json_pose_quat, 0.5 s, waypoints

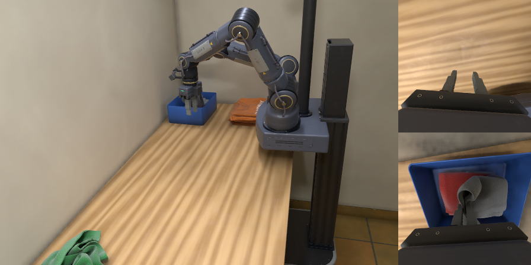R 599 -329 138, 0 0 -100, -9 -100 0, 8. L 444 199 252, 0 0 -100, -34 -94 0, 37. Base. Camera 41 1597 809, 24 -88 -41, -97 -24 -5
{"right": {"position": [0.599, -0.329, 0.138], "rotation": [0.001, 0.999, -0.045, -0.001], "gripper": 0.008}, "left": {"position": [0.444, 0.199, 0.252], "rotation": [0.001, -0.985, 0.174, -0.001], "gripper": 0.037}, "base": [0.000, 0.000, 0.000]}

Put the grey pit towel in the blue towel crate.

{"right": {"position": [0.602, -0.295, 0.092], "rotation": [0.000, 0.999, -0.044, 0.000], "gripper": 0.004}}
